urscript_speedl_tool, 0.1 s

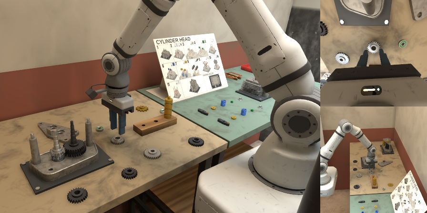R -116 444 767, 0 100 0, -70 0 71, 34. Base. Camera 496, 2 42 91, 100 -6 0

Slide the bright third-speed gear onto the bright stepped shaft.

speedl(in_tool([0.009, 0.002, 0.074, 0.00, 0.00, 0.00]), a=5)
rq_move(177)
set_base([0.000, 0.000, 0.00])
